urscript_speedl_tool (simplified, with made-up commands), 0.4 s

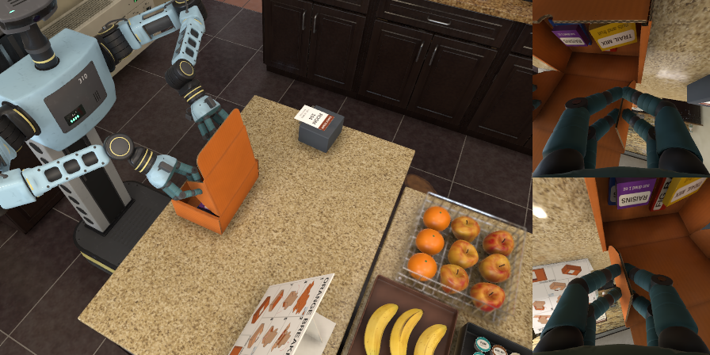R -193 844 594, 77 62 -14, 35 -23 91, 0, tips 18 -6 129, 19 6 131, -19 7 131, -19 -5 129. L -131 857 787, 55 63 -54, 57 19 80, 0, tips 18 6 128, 19 -4 127, -19 -6 131, -19 8 131. Base. Camera 1883, -1 80 60, 100 1 0

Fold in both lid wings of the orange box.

right: speedl(in_tool([0.055, -0.006, -0.008, -0.37, -0.48, -0.18]), a=5)
right: rq_move(254)
right: set_thumb([0.000, 0.000, 0.000])
right: set_index([0.000, -0.003, -0.003])
right: set_middle([0.000, -0.003, -0.004])
right: set_ring([0.000, -0.002, 0.001])
left: speedl(in_tool([0.055, 0.011, 0.009, 0.37, -0.53, 0.10]), a=5)
left: rq_move(247)
left: set_thumb([0.000, 0.011, 0.004])
left: set_index([0.000, -0.017, 0.009])
left: set_middle([0.000, -0.015, 0.009])
left: set_ring([0.000, 0.015, 0.009])
set_base([0.000, 0.000, 0.000])
